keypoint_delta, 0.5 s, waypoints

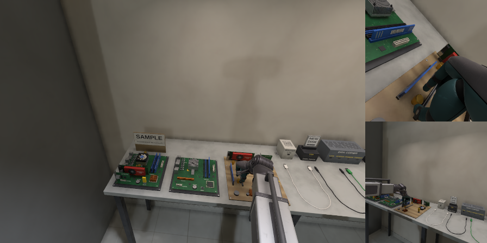R 300 740 645, 0 100 0, -15 0 99, 12, tips 15 26 122, 15 69 123, 6 36 87, -8 31 78, -18 32 70. Base. Camera 782, 0 52 85, 100 0 0

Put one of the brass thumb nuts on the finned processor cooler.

R501516500500499496499499505t500500501i500500500m500500501r500500499l500501501 B500500500
